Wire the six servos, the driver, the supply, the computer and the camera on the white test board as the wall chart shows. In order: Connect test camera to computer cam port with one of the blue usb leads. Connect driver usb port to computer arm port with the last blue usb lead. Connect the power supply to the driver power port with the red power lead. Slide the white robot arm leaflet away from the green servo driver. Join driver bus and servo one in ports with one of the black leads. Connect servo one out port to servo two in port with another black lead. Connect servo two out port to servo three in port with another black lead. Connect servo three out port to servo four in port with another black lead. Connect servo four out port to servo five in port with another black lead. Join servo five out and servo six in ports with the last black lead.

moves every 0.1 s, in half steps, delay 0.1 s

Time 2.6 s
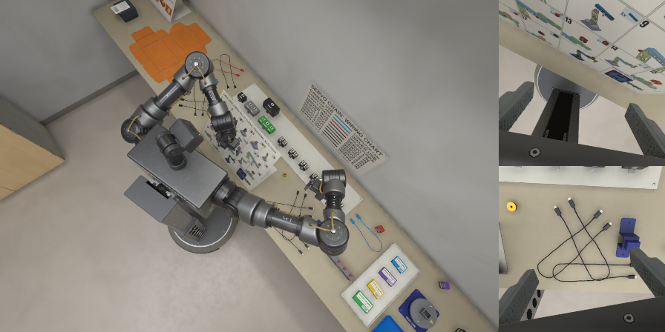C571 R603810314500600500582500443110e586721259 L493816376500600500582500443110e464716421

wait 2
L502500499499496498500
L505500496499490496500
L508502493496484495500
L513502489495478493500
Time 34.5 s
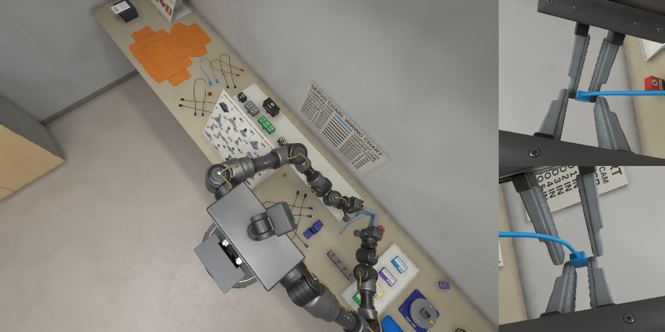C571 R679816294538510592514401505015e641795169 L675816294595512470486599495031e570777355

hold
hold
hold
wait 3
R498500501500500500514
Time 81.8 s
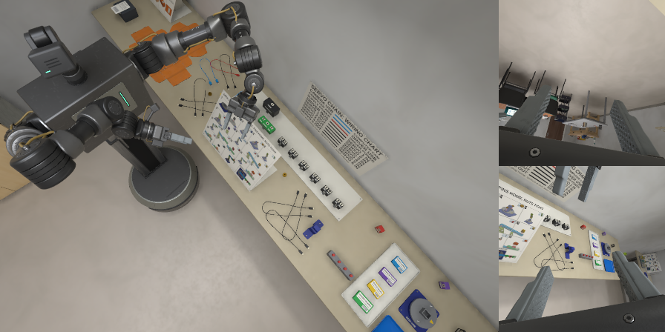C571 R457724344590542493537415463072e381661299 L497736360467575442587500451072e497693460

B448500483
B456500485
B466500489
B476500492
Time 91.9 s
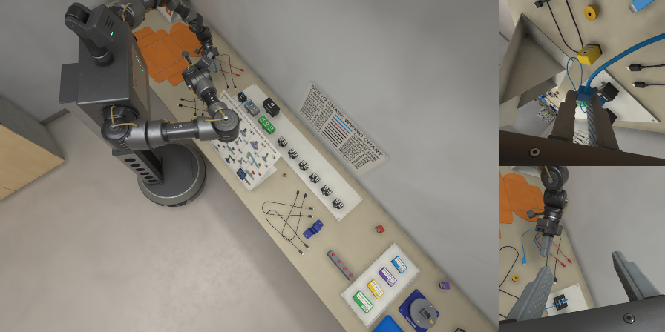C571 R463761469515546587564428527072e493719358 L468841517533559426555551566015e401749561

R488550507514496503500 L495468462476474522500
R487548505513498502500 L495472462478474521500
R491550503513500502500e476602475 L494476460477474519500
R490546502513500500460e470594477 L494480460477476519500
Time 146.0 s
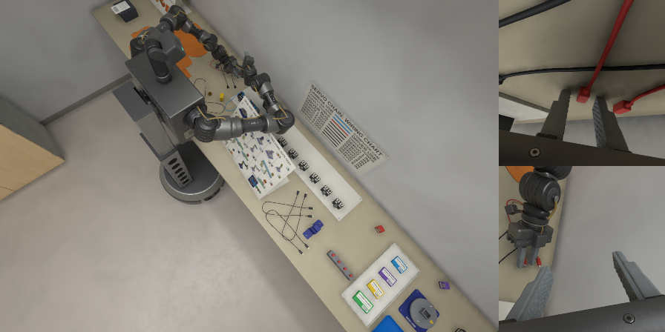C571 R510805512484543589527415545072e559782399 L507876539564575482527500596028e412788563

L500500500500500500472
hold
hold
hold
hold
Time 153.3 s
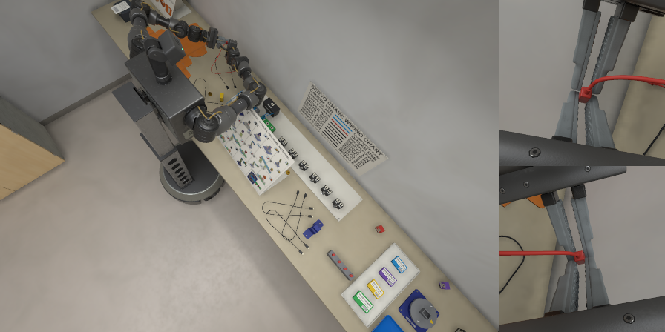C571 R487829563485542589525414545010e527792445 L486831567593534512474585455010e363784565

L503500501
L491496499
L469488496
L450482497500500500540
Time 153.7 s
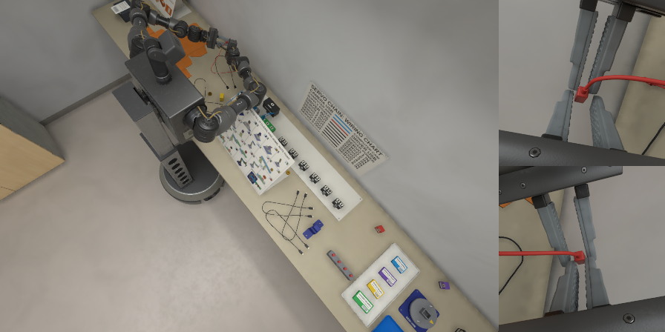C571 R487828564485542590525414544010e527792445 L486831567593535512474585454022e363783565

L445480494500500500540
L445480494500500500540
L445480494500500500540
L458484496500500500533
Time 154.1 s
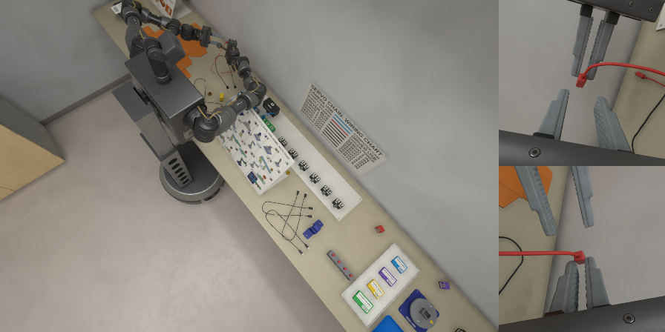C571 R487828564485542590525414544010e527792445 L475827565593535512474585455039e352778563

L478492499
hold
hold
hold
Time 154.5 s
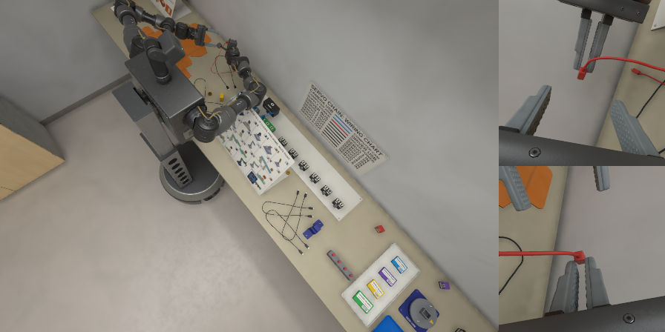C571 R487828564485542590525414544010e527792445 L469824565593534512474585455072e346775561

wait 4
L503502503
hold
hold
hold
Re502484506
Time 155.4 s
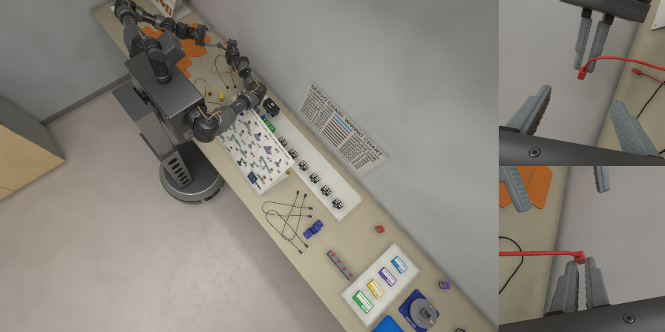C571 R487828564485542590525414544010e527792445 L469825565593534512474585455072e346776561

Re506462511
Re506444517
Re502438518
Re500436517
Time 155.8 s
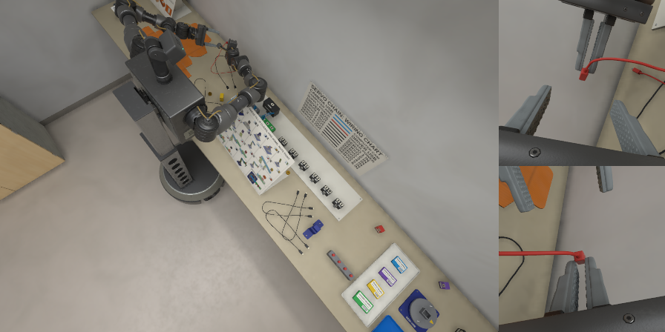C571 R487829564485542590526414544010e528786447 L469825565593535512474585454072e346776561

Re493438522
Re489442521
Re485442518
hold
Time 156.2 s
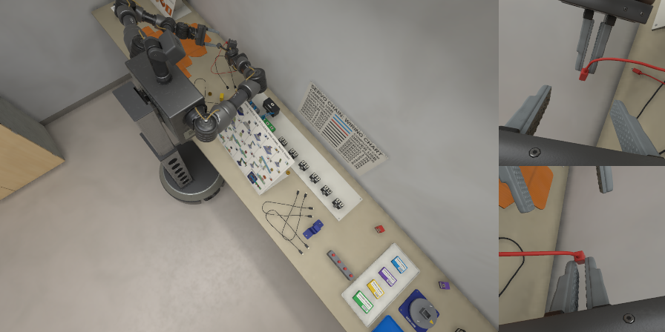C571 R487829564485542589526414545010e527774451 L469825565593535512474585455072e346776561

Re494486506
hold
R502500499
hold
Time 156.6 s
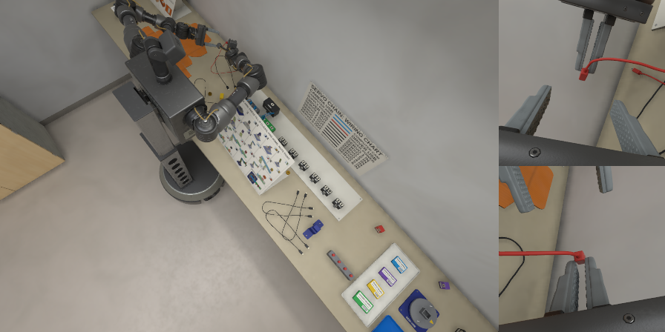C571 R487829564485542589526414545010e525769453 L469825565593535512474585455072e346776561

hold
R505496496497500499500 L503504497505502502500
R514490491490502495500 L509510495513504506500e517500507
R527482486482502492500 L517518489520508510500
R536476481473502491500 L521522488526512514500
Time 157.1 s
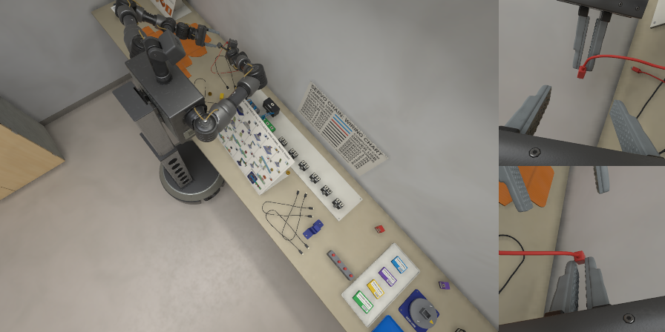C571 R488828563486544588525415547010e526767453 L470826565593536512472586458072e348776561

R541472479469502492500 L524526485531514514500
R542470476466502493500 L524526485533514516500
R539474477467500497500e488434502 L524528485533512516500
R531476480472500499500 L525528487533512516500
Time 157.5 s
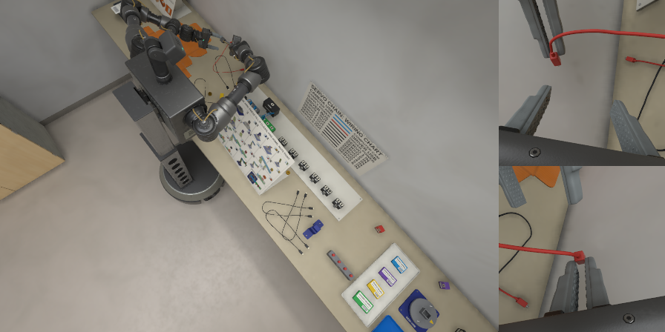C571 R496823559490562578521424562010e526754452 L475831562590542512461590479072e354778564

R521484486479498501500 L524528485533514516500
R516490490486498503500 L524528485533514516500
R511494494492500503500 L524526485533512516500
R506496498496500501500 L524528485531512516500
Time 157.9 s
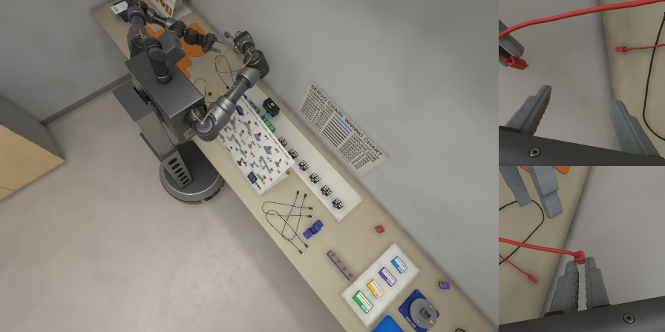C571 R501820556489573568520435573010e524746452 L479836559586549514450587504072e361780565

R500498500 L524526485531512516500
L525526487533514516500
L525526487533514514500e546512504
L525526487533512514500e549506506
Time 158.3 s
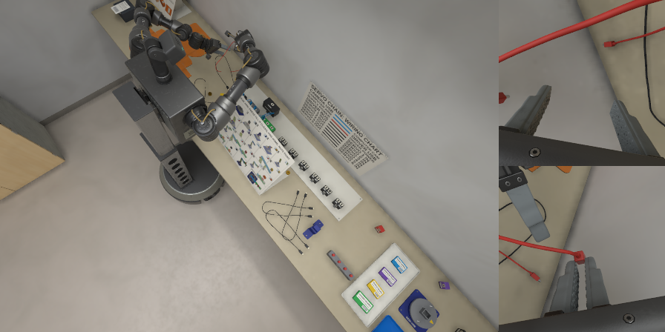C571 R501819556488574566521437574010e524745452 L485842556582554518443577528072e370784567

L523526487533512516500e548508504
L525526487533512516500e548512502
L525524487531514516500e546518498
L525524487531514516500e548516497
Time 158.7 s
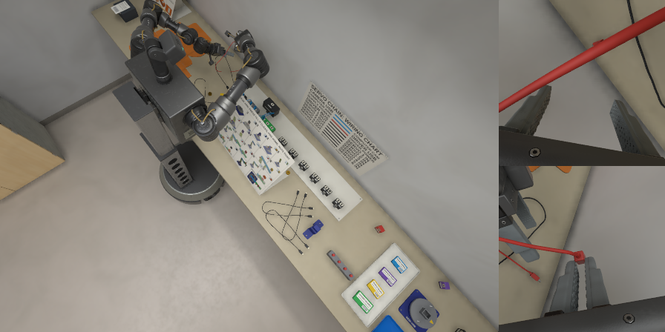C571 R501819556488574566521437574010e524745452 L490847554578558524439561550072e380786567

L523526487533512516500e547516496
L525526487533512514500
L525524487531512514500
L523524487531512516500
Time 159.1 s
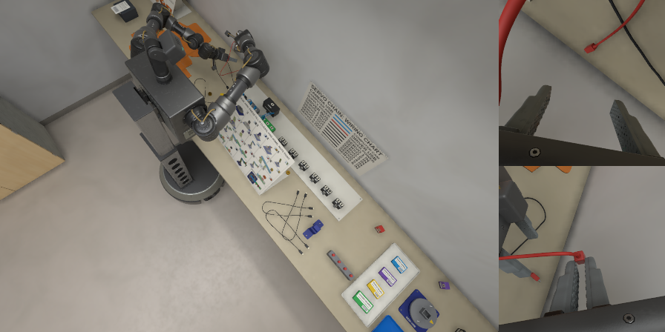C571 R501819556488574566521436574010e524745452 L495852552574560531439541567072e390789566

L523524487533514516500
L525524487533514516500
L523522487530512513500
L519518489526510512500
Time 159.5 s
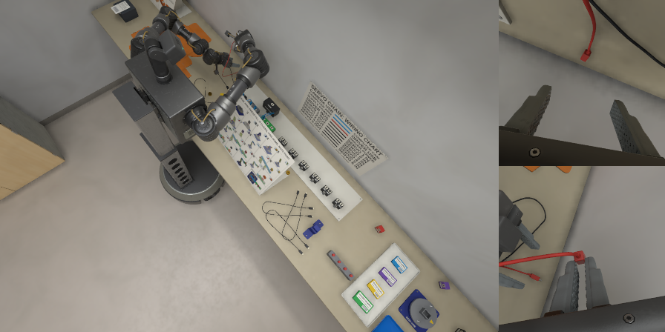C571 R501819556488574566521437574010e524745452 L499857549571560537443518580072e400792564

L514514493520508510500
L511510494515506505500
L505506496508502504500
hold
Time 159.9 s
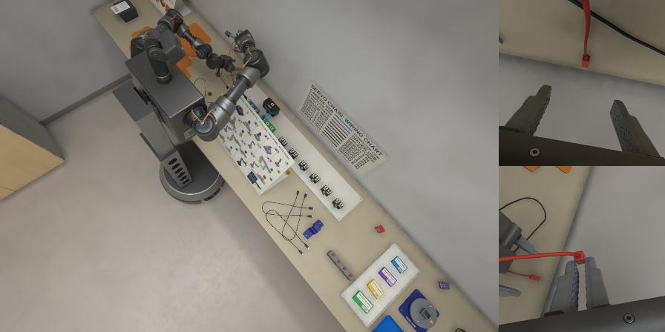C571 R501819556488574566521436574010e524745452 L503860547569559542447501585072e407793563

hold
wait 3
L499498498
hold
L499500498
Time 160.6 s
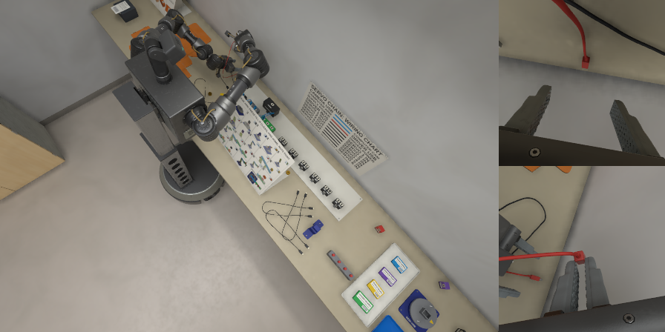C571 R501819556488574566521436574010e524745452 L503861547568559543447500585072e407794562

L499500498
hold
L500500500500500500460
L506504504500500500460
L513514508500496500460
L522522513500494500466
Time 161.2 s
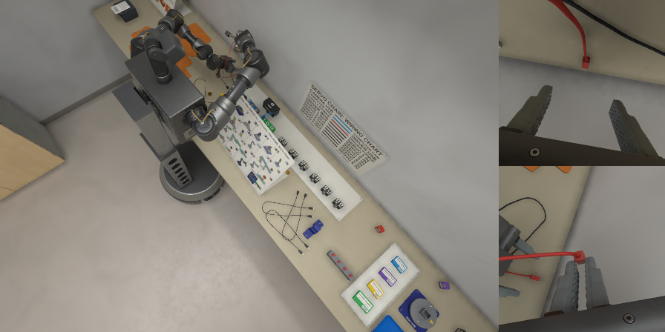C571 R501819556488574566521436574010e524745452 L503861547568559543447500585062e407794562

L526530514500492500500
L524532515500492500500
L521536511500490500500
L515534512502490499500
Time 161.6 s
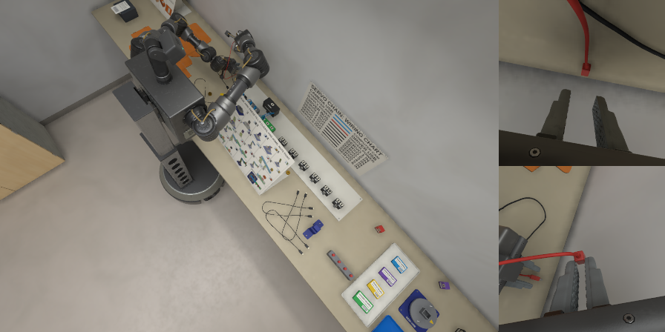C571 R501819556488574566521437574010e524745452 L508867550566559546443500582028e412798559

L512532509502492499500
L506528504500496500500
L503524503
L503518501
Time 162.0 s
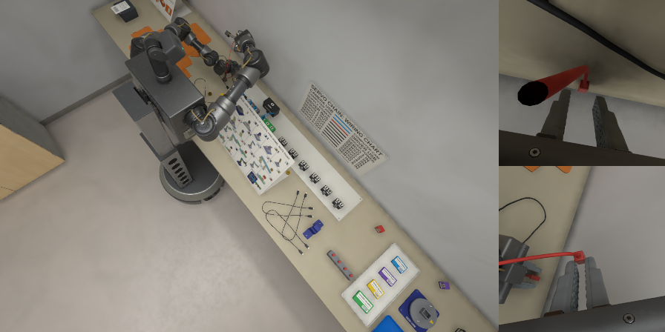C571 R501819556488574566521437574010e524745452 L511873552564559550438500579028e416802556

L502512499
L499506498
hold
hold
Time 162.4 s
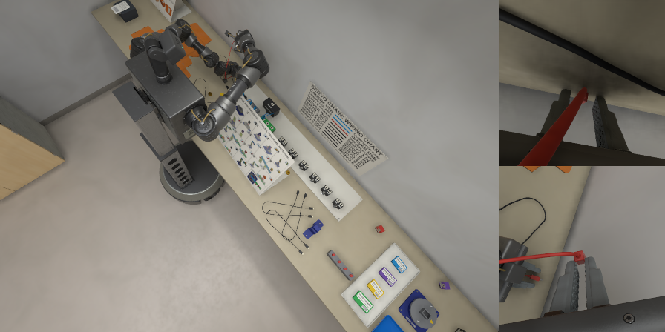C571 R501819556488574566521436574010e524745452 L511876552564559550438500579028e417803555

L500500500500498500472
hold
hold
hold
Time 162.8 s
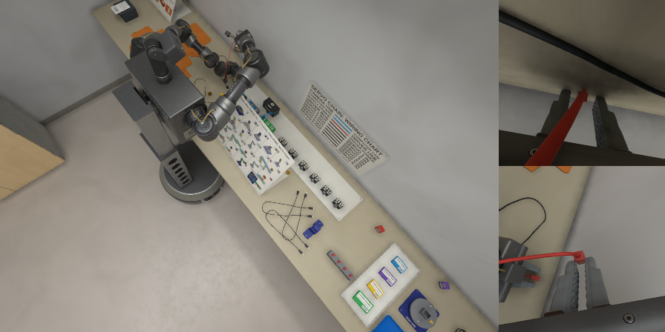C571 R501819556488574566521436574010e524745452 L511876552563559550438500578028e417803555

hold
hold
hold
hold
hold
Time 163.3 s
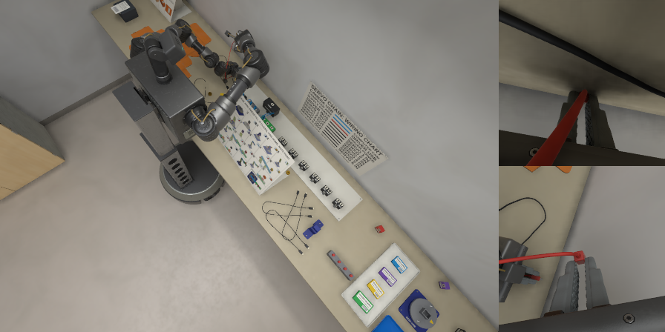C571 R501819556488574566521436574010e524745452 L511876552563559550438500578010e417803555

hold
R506498487495502498500 L499476498
R514494474490504497500 L501448496497500497500
R522488460487508494500 L501420491486498490500e473472525
R526486448483510493500 L502410482477496483500
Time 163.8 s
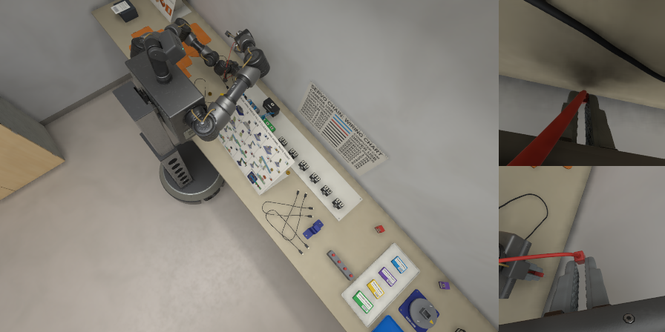C571 R503819553490576564521438576010e525744452 L511872552564559550438501578010e416801556

R528484443480510492500 L503408478471496479500
R528484443479508495500 L502418476467496480500
R531484444480508497500 L504424475465496481500
R530486442478510497500e501460485 L504428475466494483500
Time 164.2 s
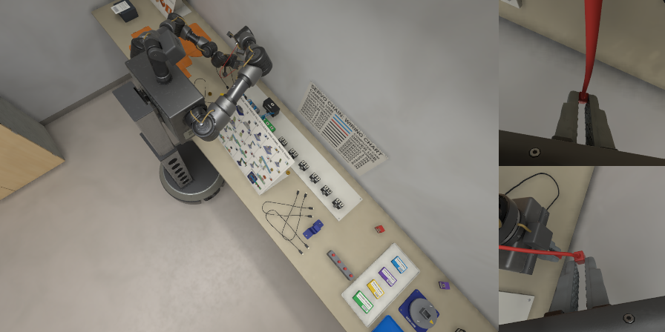C571 R508816543498584555524447581010e526736448 L511854548570559541437524574010e408798561

R529488440478510497500e499462485 L504432477467494484500
R529486440478510499500e500464483 L504434477467496486500
R528488441479508501500 L503440478468496488500
R528488443479510501500 L504442475466496489500
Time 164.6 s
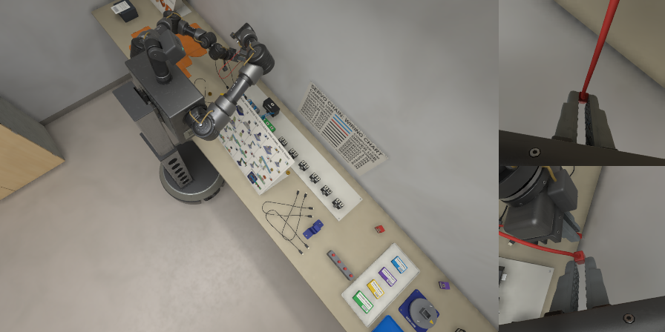C571 R514813531502591542529459587010e527728445 L512840543576558529439547563010e405795563

R530488442480510503500 L504444475465494491500
R528490443479508506500 L504446475464494494500
R526490444479508507500 L502448476464494494500
R526492444479510507500 L501452474462494495500
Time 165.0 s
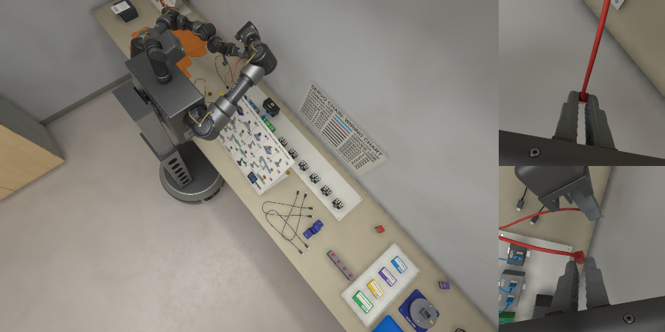C571 R520811519502596529535472590010e529724441 L512828538579559518441565547010e405790564

R524496442480510509500 L503458473461492497500
R523498445481508511500 L503460473461492499500
R523498445483508512500 L505468473462492501500
R521500448483508512500e516494479 L505474473463492503500
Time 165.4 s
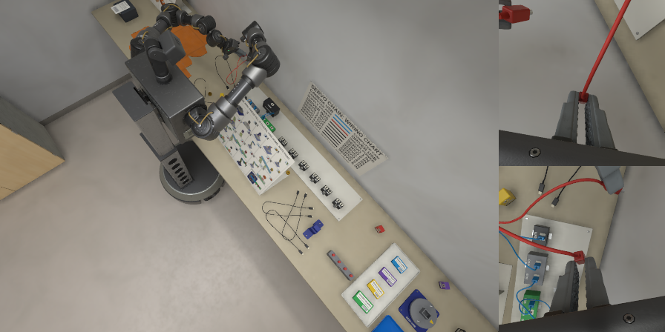C571 R525810508497599516542487590010e532723437 L513819533580560506441577525010e406785565

R520502448486508514500e518496479 L503480473462492505500
R516504450486508516500 L501484472462490507500
R516508450487508517500 L501494474463490509500
R515512452488508519500 L505500473463490509500
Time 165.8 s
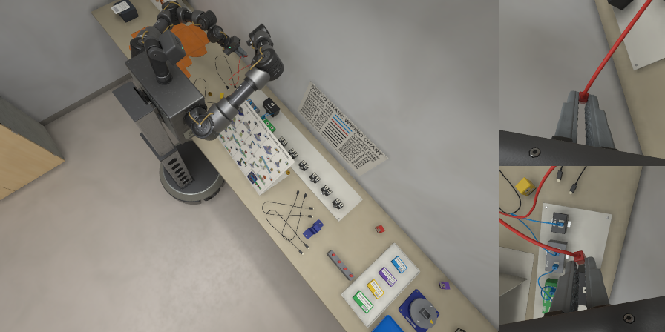C571 R529810498488599506548500588010e536722432 L513815528578563495437578500010e409782566

R513516455490508520500 L503506473464488511500
R510520456492508520500 L502512471466488512500
R507522459494508519500 L502518471467488514500e519502493
R503526461497508520500 L501524474468486516500e517504494
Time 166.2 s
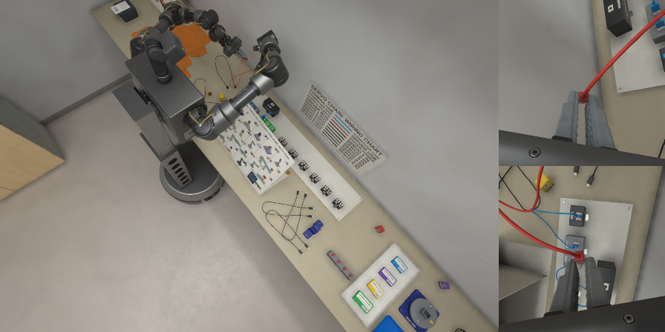C571 R532813488475597500552513585010e542726427 L514816522574566485433570476010e412783565

R500532464499506522500 L502528476468486518500
R498538467501506521500 L501534474469484520500
R495544470504508522500 L503540473471484519500
R492548471506508521500 L501544474471482521500
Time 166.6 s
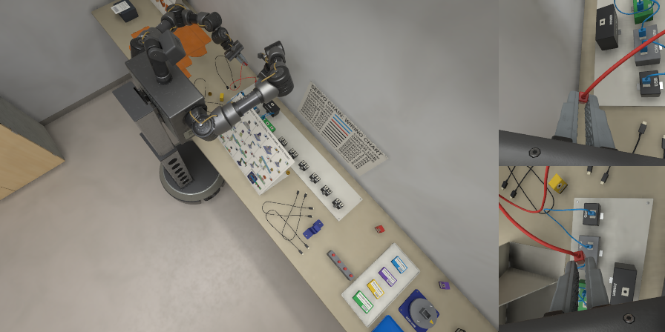C571 R532819481462592500553522582010e549733420 L514822517568570477429554454010e415785563

R490552474509508518500 L501546474474482522500
R487556477512508515500 L501548474474482522500
R485558482514506514500 L501552474477480523500
R482558485513506512500e523556458 L501554474477480523500
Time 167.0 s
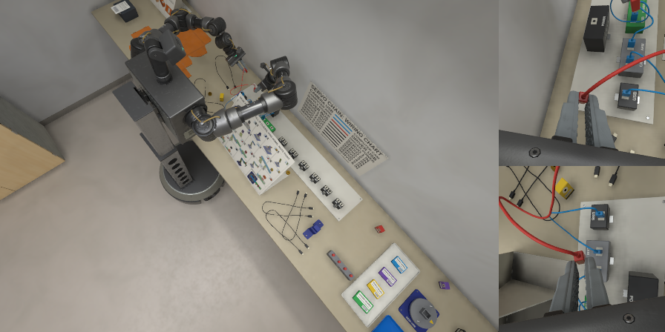C571 R530830476450586508555524580010e557745410 L515831512560574471430532437010e420789560

R483558487514506510500e519552459 L502554476479478525500
R483558487513506508500 L500554477479478525500
R483550489512504504500 L501548480484480521500
R487538492510504503500 L501538485487486517500
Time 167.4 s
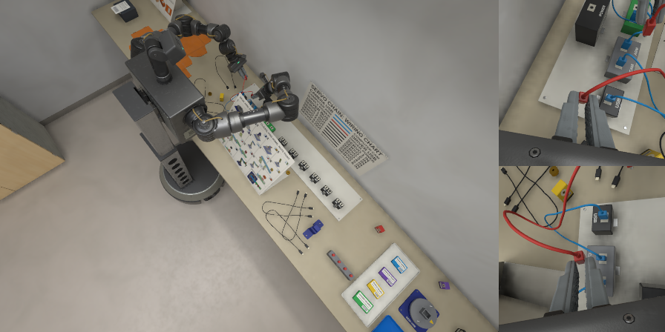C571 R527842473444581518556521580010e561756402 L515842507552579467437510423010e425794556

R492520496 L499520492493492509500
R497508499 L499506496
hold
hold
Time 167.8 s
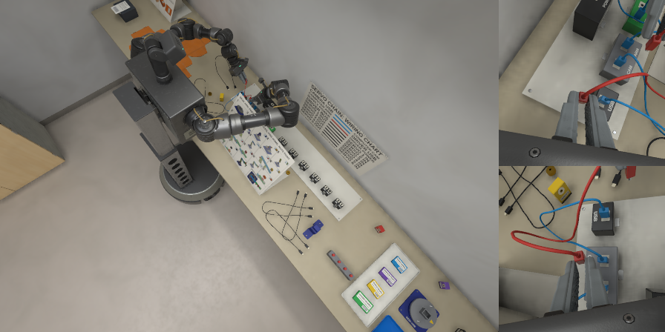C571 R525847472444579522557518580010e562762399 L516847504548581466442500419010e427797553

hold
R500496500 L500498500
R500488500e500488500 L500490500e503484501
R500476500e500474500 L500476500e503472501
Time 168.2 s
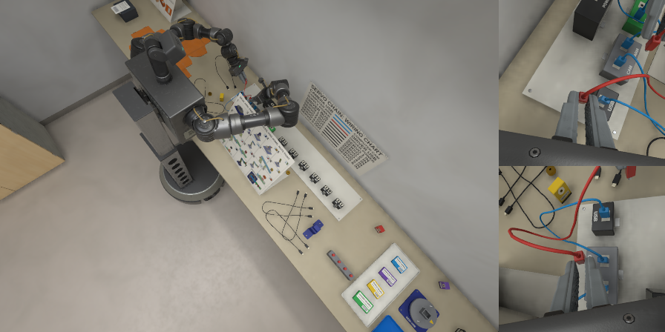C571 R525847472444580522557518580010e562762399 L515847504548581466442500419010e427797554

R498464501e500462500 L500462500e502460499
R497454499e500454500 L497454499e502456499
R499444498e501448497 L500444500e503448501
R499448498e501452497 L500446500e503450501
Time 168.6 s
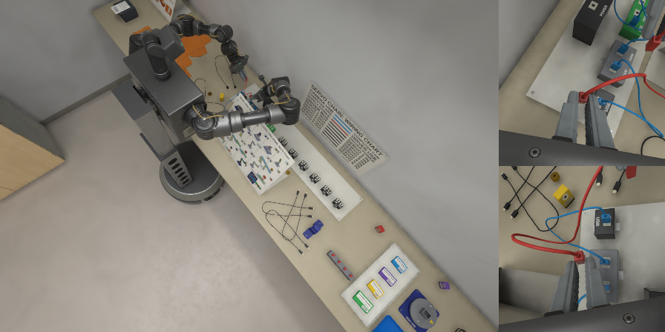C571 R525840472444580522557518580010e562755399 L516840504548581466442500419010e427790554

R500454500e500456500 L500452500e502454499
R500458500e500458500 L499458498e501458497
R500452500e500452500 L500454500e502454499
R500454500e500454500 L500456500e500456500
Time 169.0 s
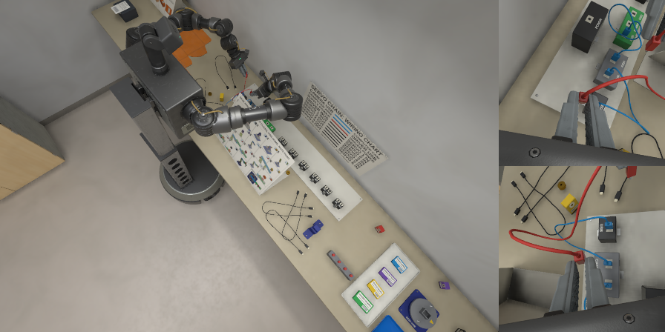C571 R525830472444580522557518580010e562745399 L516830504548581466442500419010e428780554

R500456500e500456500 L498456501e500456500
R500456500e500458500 L498456501e500456500
R498458501e500458500 L500458500e502456499
R498458501e500458500 L500460500e502458499
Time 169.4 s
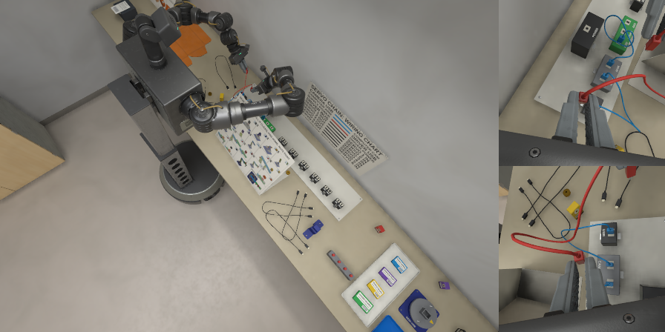C571 R525821472444580522557518580010e562736399 L515821505548581466442500419010e427771554

R500458500e500458500 L500458500e502458499
R500458500e500458500 L500458500e502458499
R500460500e500460500 L499458498e501460497
R499462498e500460500 L499462498e499460498
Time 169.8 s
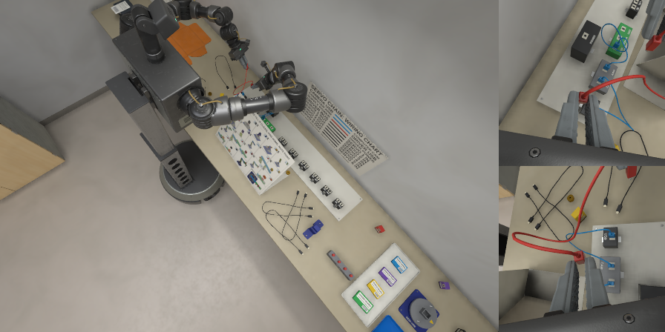C571 R525812472444580522557518580010e562727399 L516813505548581466442500419010e428762554

R499468498e499462503 L500468500e499462498
R500478500e499474503 L498480501e499474498
L498490501
R500498500
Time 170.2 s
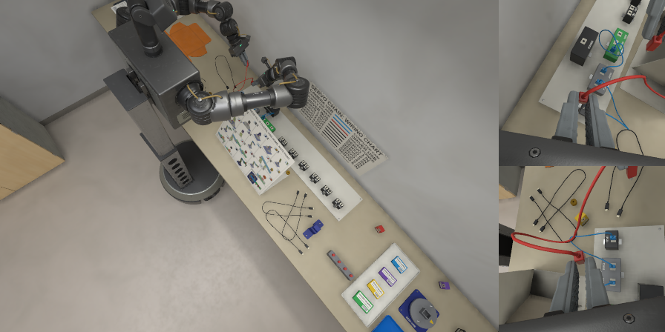C571 R525806472444580522557518580010e562720399 L516806504548581466442500419010e427755554

hold
hold
hold
hold
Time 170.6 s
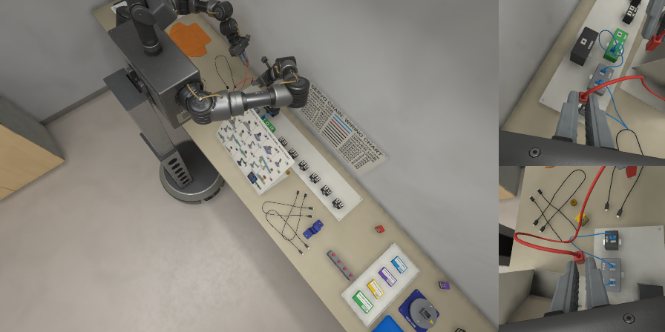C571 R525806472444580522557518580010e562720399 L516806505548581466442500419010e427755554

B500500496
L500500500 B500500484
B500500466
R502500495 L502500495 B500500449
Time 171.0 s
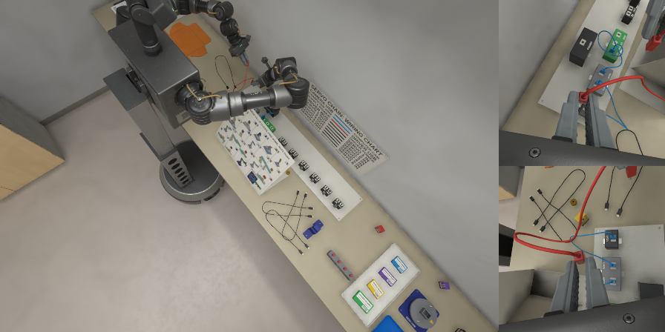C571 R526806470444580523558518579010e561720397 L517806503548581465440500420010e429755554

B500500439
L504498492 B500500437
B500500443
B500500456
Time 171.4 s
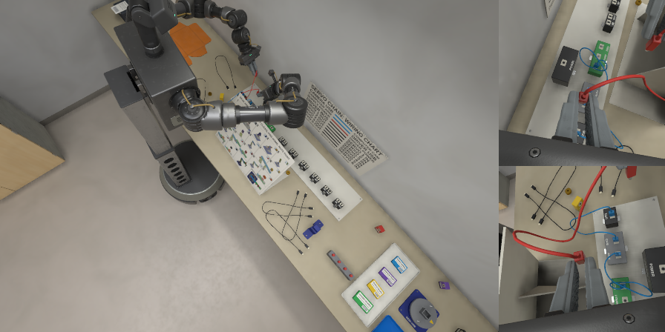C571 R534806451448580532570518569010e557720373 L530806485541581458428500430010e452755549

L496500506500500500500 B500500474
hold
R498498507 L498500507
hold
